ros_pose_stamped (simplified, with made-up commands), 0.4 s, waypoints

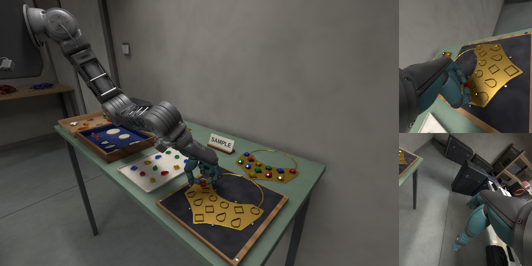R 383 70 203, 0 0 -100, 100 0 0, 96, tips 15 -12 123, 21 106 124, 4 106 125, -13 107 122. L 520 543 30, -1 0 -100, -41 -91 1, 5, tips 18 -32 107, 19 -59 109, 6 -44 63, -10 -42 56. Base. Camera 948 322 394, -83 40 -39, 44 90 -2
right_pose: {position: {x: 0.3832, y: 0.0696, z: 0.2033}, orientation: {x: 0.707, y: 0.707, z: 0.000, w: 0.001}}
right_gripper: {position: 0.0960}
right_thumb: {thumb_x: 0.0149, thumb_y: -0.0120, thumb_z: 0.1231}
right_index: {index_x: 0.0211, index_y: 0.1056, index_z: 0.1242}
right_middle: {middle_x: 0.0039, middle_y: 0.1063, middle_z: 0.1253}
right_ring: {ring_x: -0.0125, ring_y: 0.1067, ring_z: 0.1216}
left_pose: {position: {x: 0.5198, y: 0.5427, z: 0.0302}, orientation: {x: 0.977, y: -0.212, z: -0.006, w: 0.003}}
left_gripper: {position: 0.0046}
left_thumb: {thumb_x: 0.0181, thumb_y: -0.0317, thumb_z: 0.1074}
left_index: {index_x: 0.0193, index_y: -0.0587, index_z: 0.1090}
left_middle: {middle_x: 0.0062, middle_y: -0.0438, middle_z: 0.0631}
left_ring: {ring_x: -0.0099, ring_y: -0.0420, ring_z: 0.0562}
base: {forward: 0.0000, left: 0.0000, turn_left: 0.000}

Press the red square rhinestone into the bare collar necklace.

right_pose: {position: {x: 0.3828, y: 0.0697, z: 0.2031}, orientation: {x: 0.707, y: 0.707, z: 0.000, w: 0.000}}
left_pose: {position: {x: 0.5274, y: 0.5452, z: 0.0292}, orientation: {x: 0.978, y: -0.207, z: -0.006, w: 0.003}}
left_gripper: {position: 0.0000}
left_thumb: {thumb_x: 0.0182, thumb_y: -0.0393, thumb_z: 0.1031}
left_index: {index_x: 0.0204, index_y: -0.0488, index_z: 0.1036}
left_middle: {middle_x: 0.0062, middle_y: -0.0446, middle_z: 0.0625}
left_ring: {ring_x: -0.0099, ring_y: -0.0435, ring_z: 0.0556}
